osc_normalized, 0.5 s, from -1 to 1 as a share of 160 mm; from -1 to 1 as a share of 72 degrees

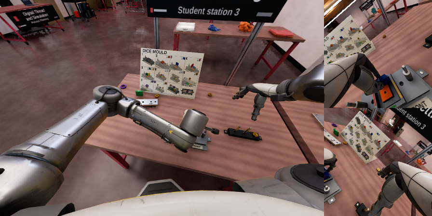R 403 -402 220, 0 0 -100, 100 0 0, 104, tips 9 -10 133, 25 112 135, 7 113 135, -11 113 131. L 420 -192 65, 1 -1 -100, -95 31 -1, 3, tips 16 -37 134, 17 -63 135, 7 -49 69, -11 -46 62. Base. Camera 131 -11 581, 64 -7 -77, -10 -99 0

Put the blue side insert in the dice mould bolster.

[0.000, 0.000, 0.000, 0.000, 0.000, 0.000, -1.00, 0.000, 0.000, 0.000, 0.000, 0.000, 0.000, 0.000, 0.000, 0.000, 0.000, 0.000, 0.000, 0.000, 0.000, 0.000, 0.000, 0.000, 0.000, 0.87, -0.001, 0.054, 0.011, -0.005, -0.052, 0.011, 0.000, 0.000, 0.000, 0.000, 0.000, 0.000, 0.000, 0.000, 0.000]
